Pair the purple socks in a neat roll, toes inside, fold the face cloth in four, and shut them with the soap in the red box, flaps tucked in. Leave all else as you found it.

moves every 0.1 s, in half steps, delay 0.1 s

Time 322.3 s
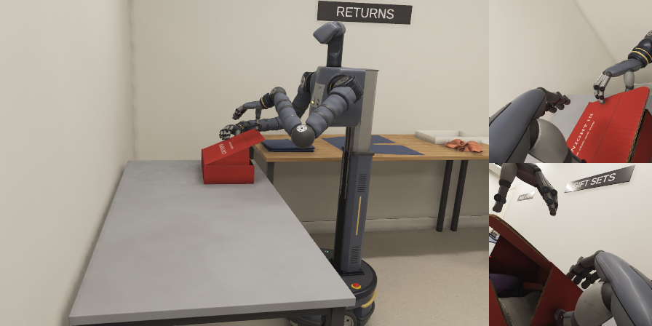C514 R485613799485562423453427451048t515515624i521578626m504579625r487578621l472581609e571597885 L505583764469594517579535450096t515512623i522394624m504394626r488393621l472397603e559580672

hold
R494482525516498499500i500498499e481454538 L495500533505488508500
R486466545530496498500e463414565 L489498565509476517500
R472470530536496497500e444414549 L489496581512472519500
R464486501536496497500e431434520 L490500579512474519500
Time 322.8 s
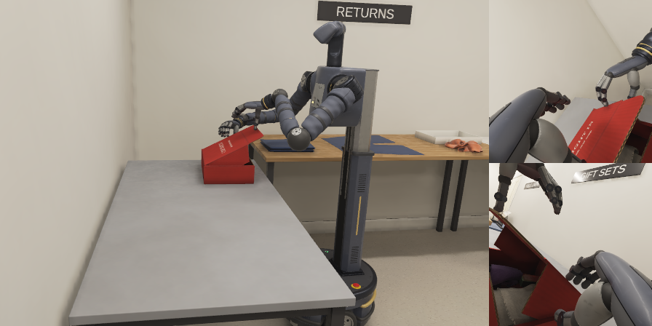C514 R483610805487573433453436439048t515515624i521577625m504579625r487578621l472581609e567588892 L503582773460590517581544461096t515512623i522394624m504394626r487393621l472397603e556584681

R456492478536496497500i500501500 L505528556509480515500
R453494466538498497500i500502500 L521556532505488510500
R453494462538498499500 L525562514503494508500
R453496464536498499500 L522554504503498508500e537528487
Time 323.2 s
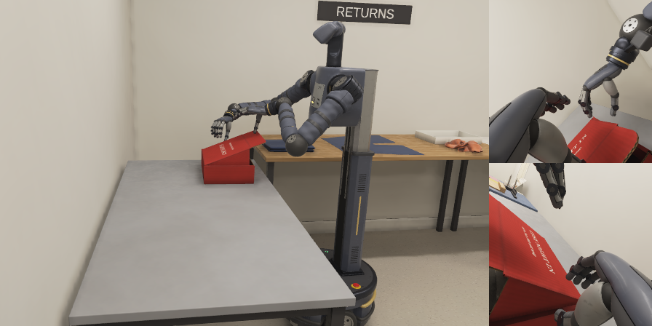C514 R474609801491589455454457423048t515515624i521578625m504579625r487578621l472581609e551576892 L505590784449585516580553474096t515512623i522394624m504394626r488393621l472397603e557594696

R451498466536498499500 L518552501503500508500
R451498464536496497500 L516552501503500508500
R451498464536496497500 L514550499503500510500
R453500464536498499500 L512548499503500510500
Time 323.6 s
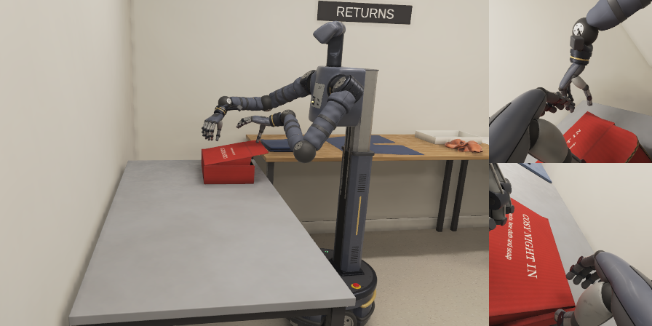C514 R463609794494598481456480413048t515515624i521578625m504579625r487579621l472581609e534573880 L508601785444581518577559475096t515512623i522394624m504394626r488393621l472397603e565600693

R453500464536498499500 L512546499505502508500t501501499
R455500464536496499500 L510548499505500508500e529512486
R461508463536496499500 L504552500503500510500
R471518462536496497500 L500554498503500508500
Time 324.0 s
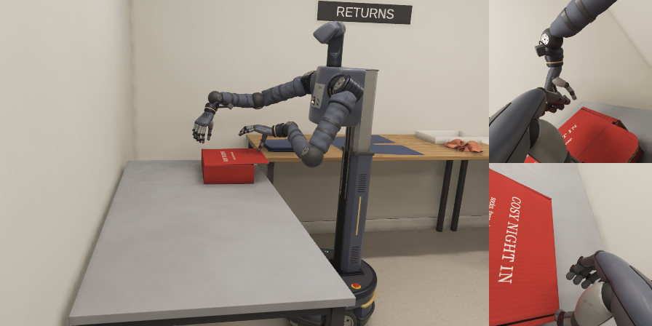C514 R453609787496600509458506410048t515515624i521578625m504579625r487579621l472581609e520568863 L510611784438576520573565477096t515512623i522394624m504394626r488393621l472397603e573604690

R485530463536498497500 L496552496500500504500t500501500
R495542466534498499500 L492552497500500502500
R498552480522498500500 L488550499t501504499
R499554492 L488548499e506504502
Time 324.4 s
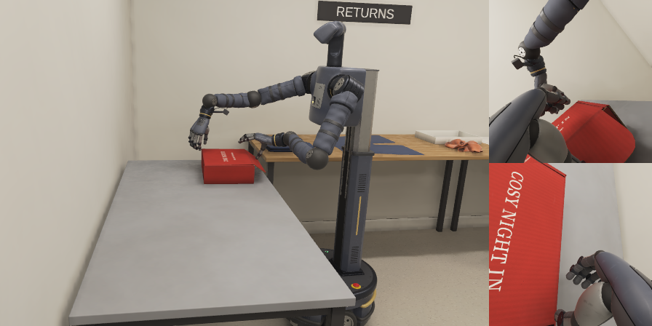C514 R450617780497594534460530414048t515515624i521578625m504579625r487579621l472581609e513564844 L510621784437574521571567477096t515509623i522394624m504394626r488393621l472397603e578606690

R506536500 L490546499e504502502
R508512501 L492542499
R506502502 L494528498t499499500
Lt499497500
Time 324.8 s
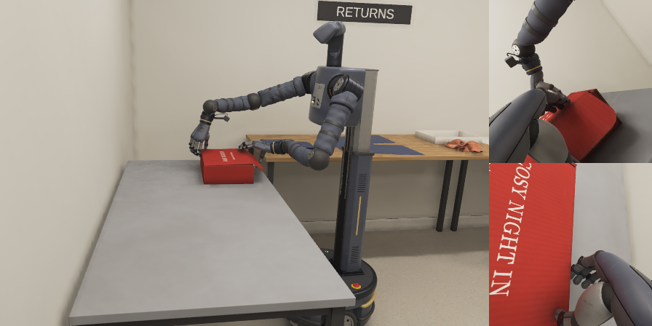C514 R451623780497594535460531414049t515515624i521580625m504579625r487579621l472581609e514567842 L509630784437575520571566477096t517513622i522394624m504393626r488393621l472397603e580607690

Lt498496501
Ri501498501 Lt498496501m500501500
Ri501497501
Lt498496501
hold
Ri502497500
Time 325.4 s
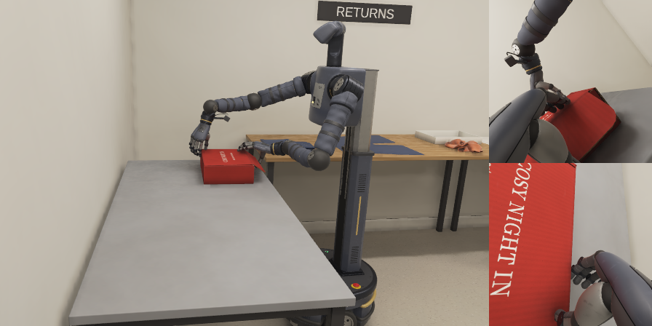C514 R451623780497594535459531414049t515515624i520579626m504579625r487579621l472581609e514567843 L509631784436574521571567477096t516511623i522394624m504393625r488393621l472397603e580608690

Ri502497499
Ri502496499 Lm500502500
Lt498497501
Li499501501
Lt497497500
Ri501496500
hold
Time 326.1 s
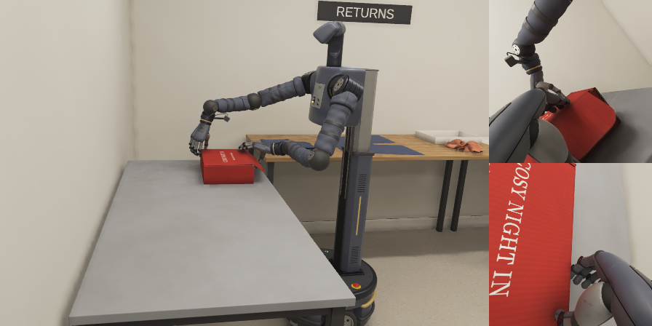C514 R451623780497594535459531414049t515515624i521579626m504579625r487579621l472581609e514567843 L509630784436574521571567477096t515510622i521395624m505394625r488393621l472397603e580608690

hold
hold
Ri501495500 Lm501502500
hold
hold
Ri500495499
Lm500502501
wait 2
R504500498504498498500 L486478497
R502498498508498495500 L476458496i501500500
R502498496509498493500i502495500 L463448493m499501500
R504498496511498493500 L457450491t497497501i501499500e461478495
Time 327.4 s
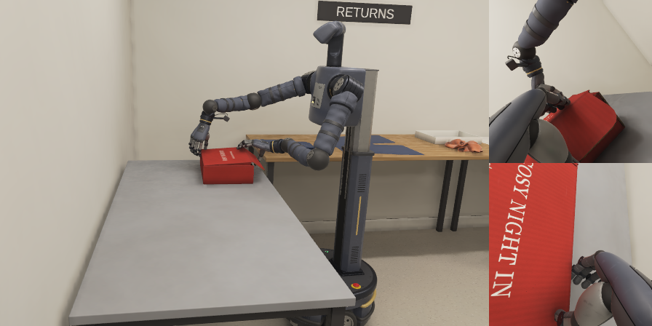C514 R451623780497593537459532415049t515515624i520579625m504579625r487579621l472581609e513566841 L508628784436574521571567477096t516510622i521395625m504395626r488393621l472397603e579607690

R506498496511498493500i503492500 L453450492498500496500i500499500e454474496
R508498495509498493500 L449454492495500490500e450470500
R508498495505498494500i503490499 L447462494493500485500t495495501e444464505
R508500495504498496500t501500500i503489499 L452470496492500479500t495494501i499503501
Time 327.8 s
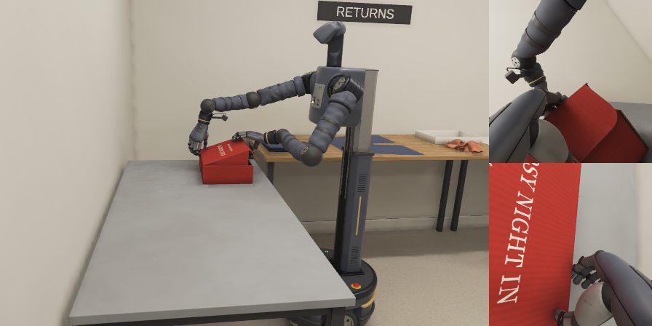C514 R450622780501589545460541418050t514515624i520582626m504579625r487579621l472581609e512564835 L500616783438576520573565477096t517513622i522391623m504393625r488393621l472397603e571602690

R508502497i503488499 L470482498495500482500i499505502
Lt494495501
Rt503502500i502488499 Li500507502m501503501
Rt504503500 Li500508503
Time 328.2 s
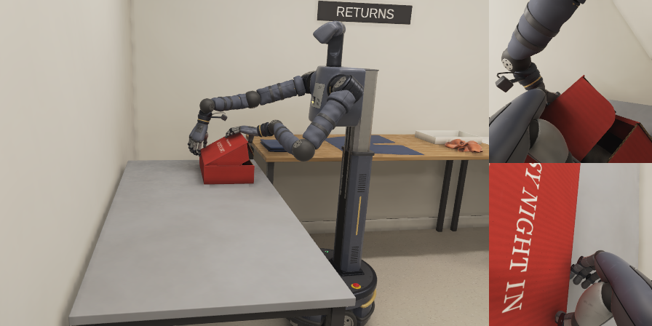C514 R450621780501588547461543419051t513513624i521581626m504579625r487579621l472581609e512563834 L494612783445582518578558476096t516511622i521390623m503393625r488393621l472397603e564598691

Li501508503
Ri501489498 Li501509503
Rt504504500 Lm500504501
Rt504505500 Li500510503
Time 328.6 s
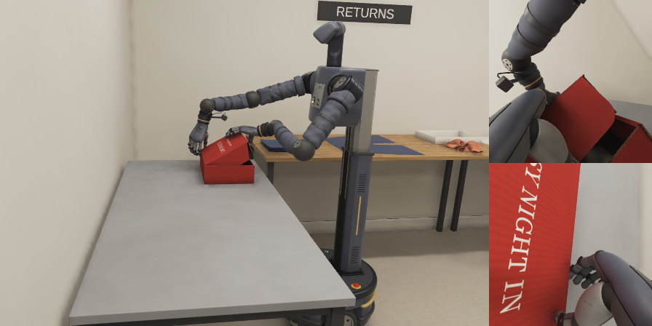C514 R450621780501588547461544419051t514513624i522579626m504579625r487579621l472581609e512563834 L494612783445582518578558476096t515512622i521391623m504393625r488393621l472397603e564598691

Li500511503m500504501
Li500511504
Rt504505500i500491499 Li500512504
hold
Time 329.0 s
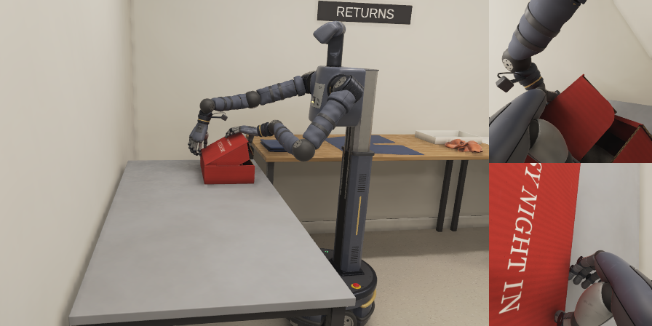C514 R450621780501588547461544419049t514514624i522577625m504579625r487579621l472581609e512563834 L494612783445581518578558476096t514512622i521391623m504393625r488393621l472397603e564598691

Rt505505500 Li500513504
Rt505506500i500492499 L496504498t497496500i500513504
Li500514504
Lt498496500
Lt497496501i500514504
Lt498496501i500514504
Ri500493499 Li500515504
Rt505505500
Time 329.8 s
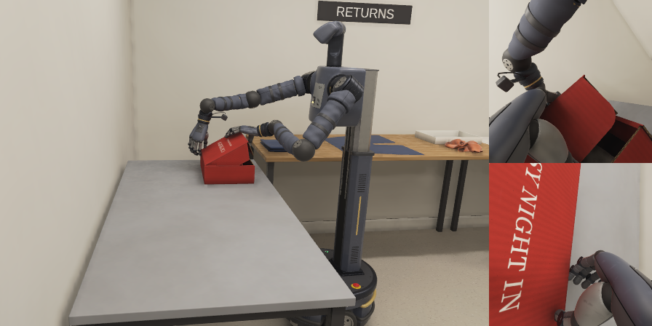C514 R451621780501588547461544419048t515515624i521577625m504579625r487579621l472581609e512563834 L494612783445581518578558476096t515512622i521393624m504394626r488393621l472397603e564598691

hold
Ri500494499
R504504500500500498500 Li500515504
hold
Ri501495500 Li500516504m500502500
Lm500501500
Ri501496500
hold
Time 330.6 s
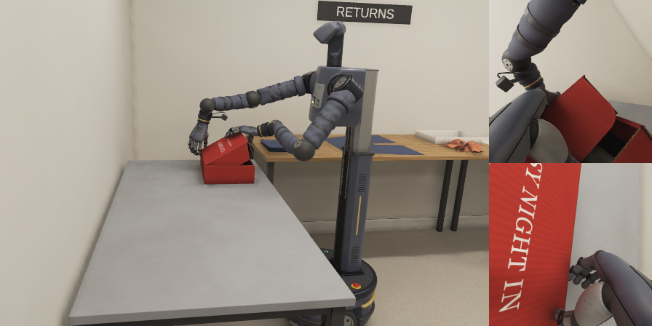C514 R451621780502588547462544419047t515516625i521577626m504579625r487579621l472581609e512563833 L494612783445581518578558476096t515511622i521393624m504394625r488393621l472397603e564598691

Ri501496499
hold
Rt505503499
hold
Ri501496500 Lm500500501
Ri501497500
Rt504502500
hold
Lm500500499
hold
Rt504501501
Ri501497500
Ri501498500
Rt503501500
hold
Rt503500500i500498500 L490508501495498486500
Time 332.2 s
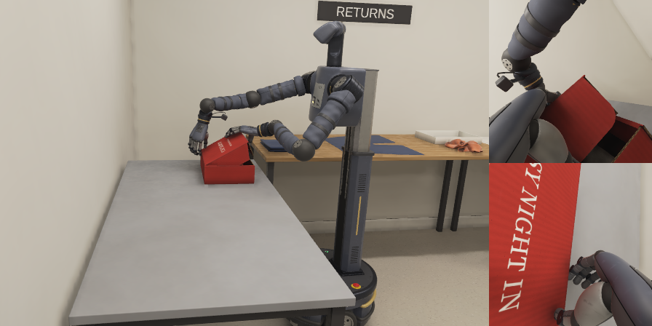C514 R451621780502588547462544419047t516516625i521578625m504579625r487579621l472581609e512563833 L494612783445581518578558476096t515511622i521393624m504394625r488393621l472397603e564598691

L482512501492496479500
L484510501493498483500
Rt502499500
hold
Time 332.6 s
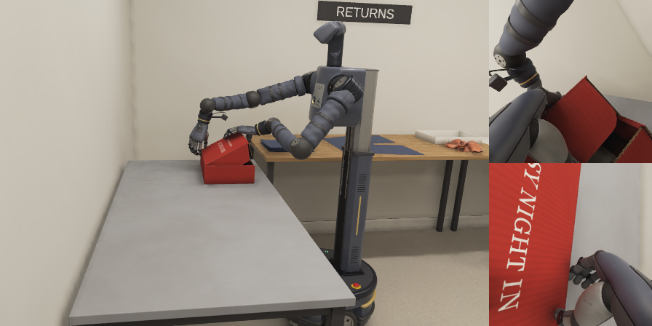C514 R451621780502588547462544419047t516516625i521578626m504579625r487579621l472581609e512563834 L492613783450585516582552476096t515512622i521394624m504394625r488393621l472397603e561597693

R498500500500500500500i501499500 L498500500500500500500
hold
Rt501499500 L498502500i501514503
Rt499499500i501499499
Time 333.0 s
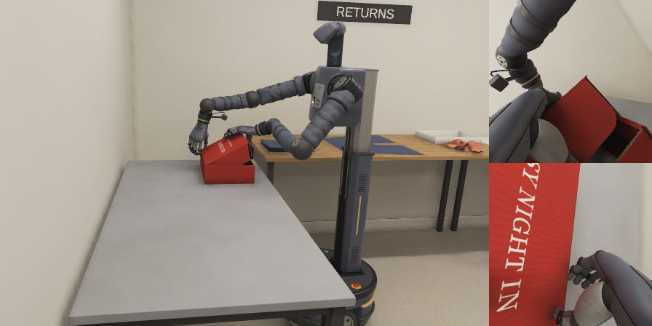C514 R450621780502588547462544419047t517516624i521577626m504579625r487579621l472581609e512563833 L492613783449584516581554477096t515511622i521395624m504394625r488393621l472397603e562597693

hold
Rt498500500
Ri500499500
Ri500500501 Lt499495501
hold
hold
Li500513503
hold
Ri500500499
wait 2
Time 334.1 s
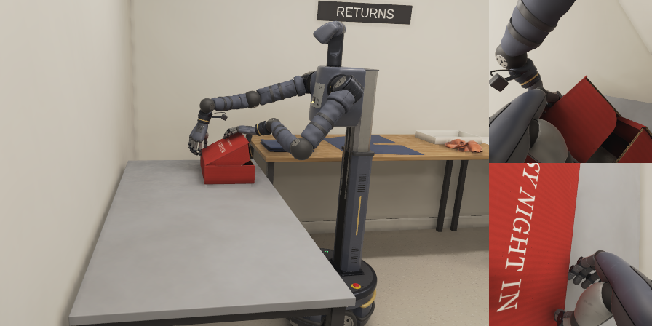C514 R450621780502588547462544419048t515515624i521578625m504579625r487579621l472581609e512563834 L492613783449584516581554477096t515511622i521395624m504394625r488393621l472397603e562597693

Lt499496501
hold
L498504500497502492500
Ri500500501 L496510498493502485500
L490516499490500477500t499495501
R500502500 L486522501487500469500i500514504
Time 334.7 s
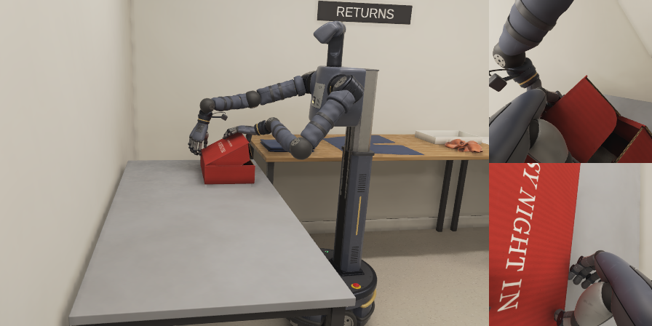C514 R451621780502588547462544419048t515515624i521578625m504579625r487579621l472581609e512563834 L492613783450585516582552476096t515512622i521395624m504394625r487393621l472397603e561596693

Ri500499500 L484522501487500463500
L486520501487500463500t497496500
L490516501490500471500i499507501
Li499505500
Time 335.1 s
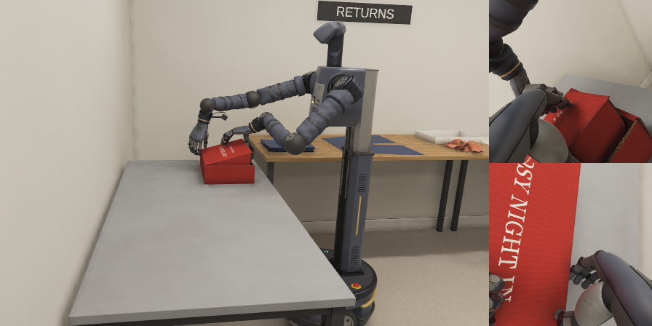C514 R450621780501588547461544419049t515515624i520580626m504579625r487579621l472581609e512563834 L491617784472596509592530473096t517511622i521402627m504394625r488393621l472397603e554592697

Ri502497500 Lt495496501i500505501
L494506497498502494500i500505501
Ri502496500 L494504497t494495501
hold
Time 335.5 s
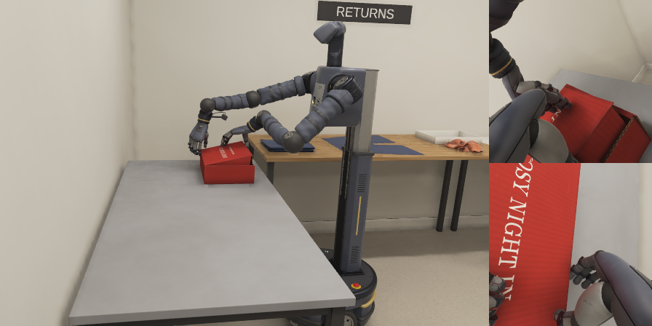C514 R450621780501588547461544419049t515515624i520580626m504579625r487579621l472581609e512563834 L491618784477597507593524472096t518514622i520402626m504394625r488393621l472397603e553591698

Ri502496499 Lt493493501
Ri502495499 Lt492493501
hold
hold
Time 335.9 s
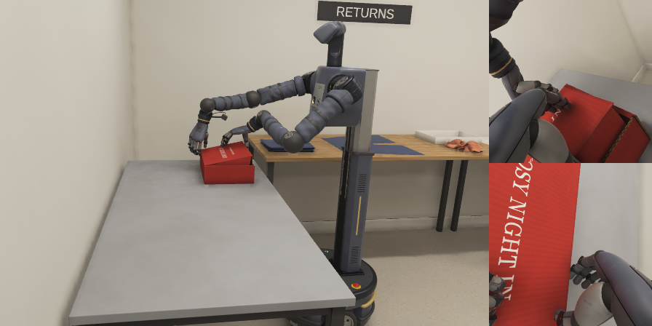C514 R450621780501588547461544419049t515515624i520580625m504579625r487579621l472581609e512563834 L491618784477597507593524472096t517513622i520402626m504394625r488393621l472397603e553591698

Ri502494500 Li501506501
hold
hold
Ri502494500 Li501507502
Ri502493500 Li501506501
Li501507502
Ri502493499 Li501506501
hold
Ri502493499
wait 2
Li501507501
Ri502493499 Li501507502
Ri502492499 Li501508502
Li501507502
Li501506501
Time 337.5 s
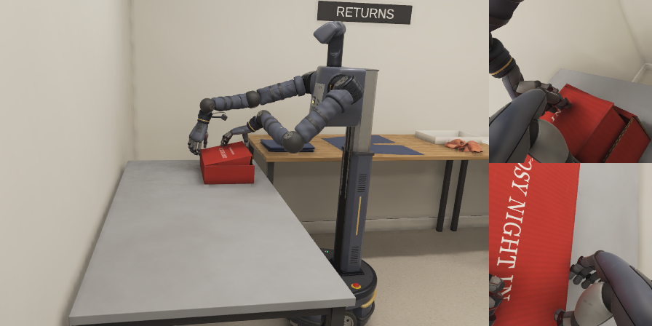C514 R450621780501588547461543419049t515515624i521579625m504579625r487579621l472581609e512563834 L491618784477597507593524472096t517514622i521402626m504394625r488393621l472397603e553591698

hold
Lt493493501i501505501
hold
Ri501492500 Li501504501
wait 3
Ri501491499 Li501504501
hold
L500506500495502488500i501503501e486486503
L506508502492502481500
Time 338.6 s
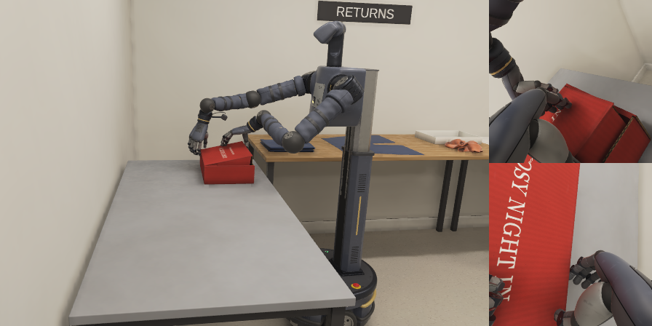C514 R450621779501588547461543419048t515515624i521579626m504579625r487579621l472581609e512563834 L491618784478597507593524472096t517513622i521401626m504394625r487393621l472397603e553591698

L508510503492502477500t494494501
L510514503492502475500i501504500
Ri501494499 L510516503492502475500i501504500
Ri501496499 L508518503492502477500t498495501
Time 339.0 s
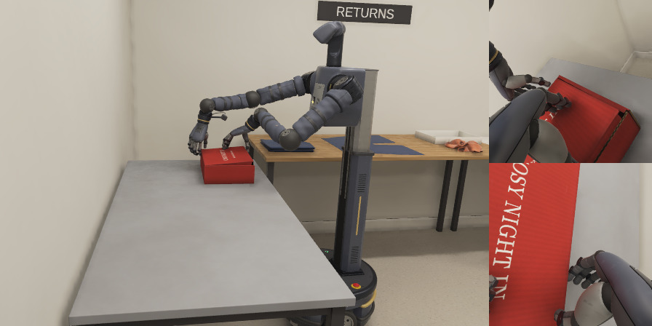C514 R450621779502588547461544419046t515515624i522575625m504579625r487579621l472581609e512563834 L494620784492600503596508472096t513511622i521400626m504393625r488393621l472397603e550589701

Ri501497499 L506514502493502483500i500504502
Ri500499499 L504508502t501498500i500504502m500502501
Lt502501500i500503500
Ri500500499 Lt503504500i500501499m501504501
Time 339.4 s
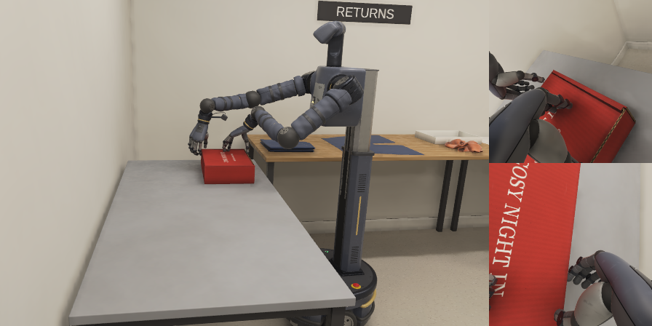C514 R451621780502588547461544419046t515515624i522574625m504579625r487579621l472581609e512563834 L494621784499600500596500471095t512507623i521403627m503391624r488393621l472397603e549588703

Ri500501500 Li500498499m501504502
Lt502503500i500495498
Ri500501501 Li500493498m501504502
Ri500501501 Li500491497
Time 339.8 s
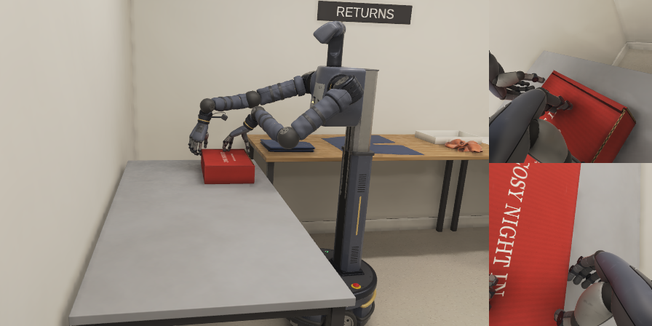C514 R451621780502588547461544419047t515515624i521576625m504579625r487579621l472581609e512563834 L494621784499600500596501471096t515512623i521404627m503392625r488393621l472397603e549588703

Ri500502501 Li500490496
Li500490496m502506501
Li500491496
Ri500501500 Li500495498
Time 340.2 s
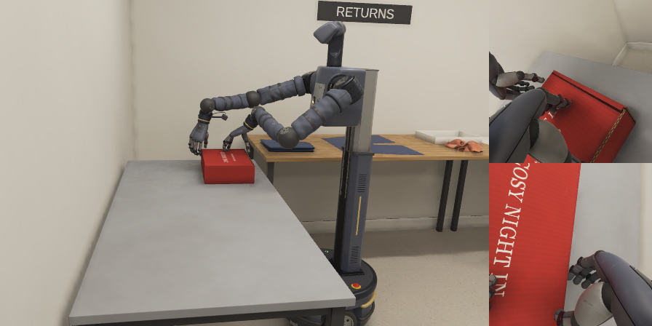C514 R451621780502588547462544419048t515515624i521577626m504579625r487579621l472581609e512563834 L494621784499600500596501471096t515512623i521398626m503392625r488393621l472397603e549588703

Li500497499m501506502
Lm501507502
hold
hold
Lm501508502
hold
hold
Lm502509502
hold
hold
hold
Lm501510502
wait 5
Lm501511502
hold
hold
hold
R498494500t500499500r500501500 L506504502
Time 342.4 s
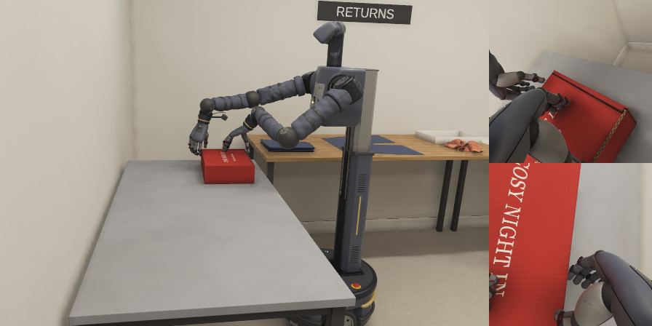C514 R451621780502588547462544419048t515515624i521578626m504579625r487579621l472581609e512563834 L494621784499600500596501471096t515512623i521395625m504393625r488393621l472397603e549588703

R498458502t500491500i500509500m500509500r500509500l501509500 L512478501
R499424508498502500500t500483500i500517500m500517500r500517500l501513498 L516450501m501510502
R510424527488506503500t500477499i500522500m500524500r500524500l501516495 L517432491500502496500m500498500
R524446550478512506500t500481498i500516499m500519500r500517500l500512495 L522436476500506498500m499492499
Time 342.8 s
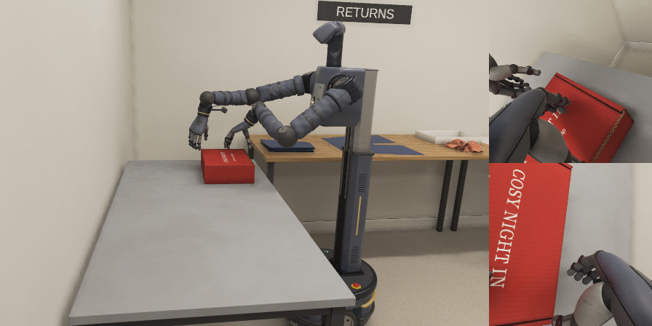C514 R450610781502589545461542418073t515503625i521591626m504591626r487591622l473592608e511559836 L496614784501600499596499471096t515512623i521395625m505403627r488393621l472397603e547586703

R533462565472516506500i500510498 L525450460500508498500m499492498e500480456
R536468569470516506500r500504500l499506497 L528462450500510498500m499495498e508482445
R538470569470516506500t500498500 L529466441500510498500m500498499
R538470567470516504500 L529466439500510500500m500499500
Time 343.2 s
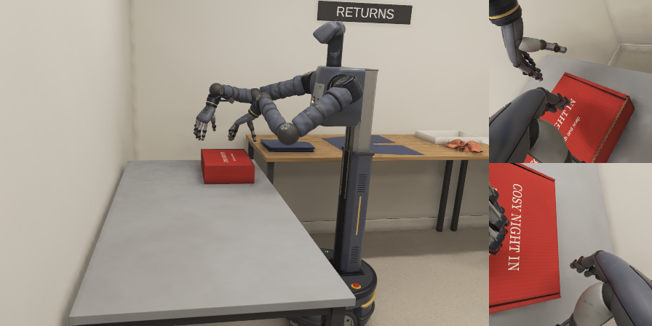C514 R458602794500597525449522417096t515488623i521605625m504606626r487606622l472602603e517561860 L502604774502600499594498465096t515512623i521395625m504395625r488393621l472397603e547582695

R538470567470516504500 L527466442500510500500
R540472569470518506500e570492599 L527468444500510498500
R540474569472518506500 L527468444500510498500
R535474563474514506500 L526470446500510500500
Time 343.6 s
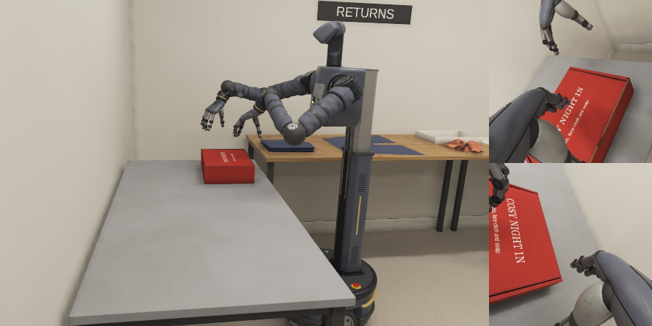C514 R466595809497600503438500422096t515488623i521605624m504606626r487606622l472604602e531562883 L508597761502600499591498458096t515512623i521395625m504394625r488393621l472397603e552580682

R521484538484508503500 L515480467
R507494511 L505494490
hold
R496504498500500498500
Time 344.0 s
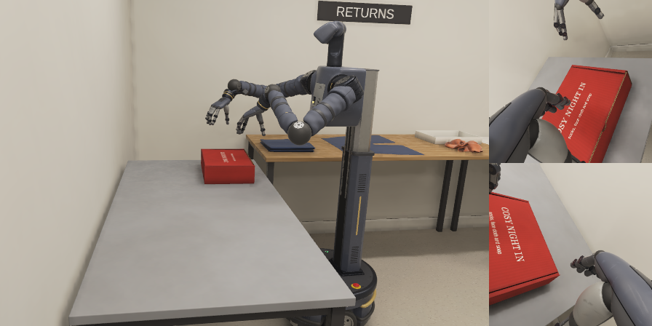C514 R470592815494600493434491425096t515488623i521605624m504606626r487606622l472604602e542559894 L511593755501600499589498455096t515512623i521395625m504394625r488393621l472397603e556577675

R500502500
hold
R504498502
L502500500
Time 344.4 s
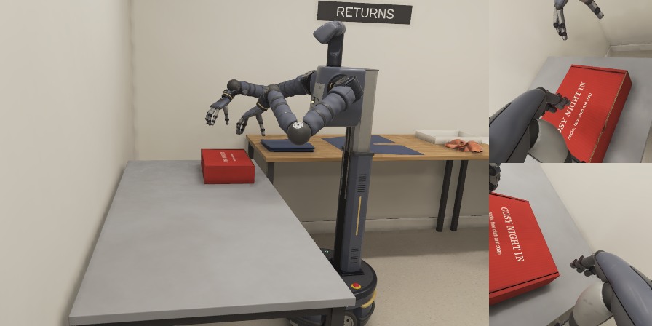C514 R470592815495600493434491426096t515488623i521605624m504606626r487606622l472604602e542559894 L511593756502600499589498455096t515512623i521395625m504394625r488393621l472397603e556577675

R502500500
hold
hold
hold
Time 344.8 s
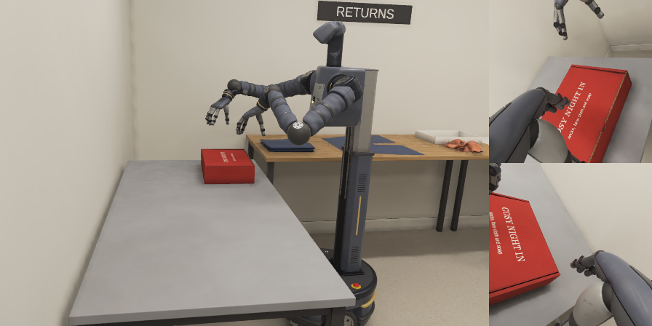C514 R470592815495600493434491426096t515488623i521605624m504606626r487606622l472604602e542559894 L511593756502600499589498455096t515512623i521395625m504394625r488393621l472397603e556577675

hold
hold
hold
hold
